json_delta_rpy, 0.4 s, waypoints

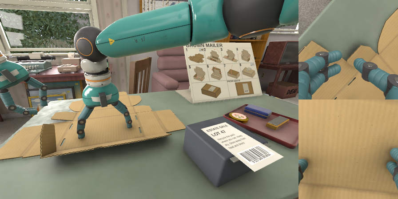R 544 17 19, 12 0 -99, 18 -98 2, 123, tips 0 -71 145, 12 70 146, -12 68 147. L 653 233 68, 20 -28 -94, 63 -69 34, 18, tips 0 17 144, 12 -17 146, -12 -18 146. Base. Camera 192 -24 250, 89 -24 -39, -26 -97 0

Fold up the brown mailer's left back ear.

{"right": {"position": {"x": -0.7, "y": 0.0, "z": -12.3}, "rotation": {"roll": 0.8, "pitch": 0.3, "yaw": 0.8}, "grip": 0.86, "thumb": {"thumb_x": 0.0, "thumb_y": 6.3, "thumb_z": 1.8}, "index": {"index_x": 0.0, "index_y": -0.5, "index_z": 0.1}, "middle": {"middle_x": 0.0, "middle_y": -14.8, "middle_z": 3.0}}, "left": {"position": {"x": 24.2, "y": -2.3, "z": -14.0}, "rotation": {"roll": 2.2, "pitch": -1.6, "yaw": 0.5}, "grip": 0.16, "thumb": {"thumb_x": 0.0, "thumb_y": 2.5, "thumb_z": 0.6}, "index": {"index_x": 0.0, "index_y": -0.9, "index_z": 0.8}, "middle": {"middle_x": 0.0, "middle_y": 0.2, "middle_z": 0.8}}, "base": {"forward": -0.3, "left": 0.5, "turn_left": 0.0}}
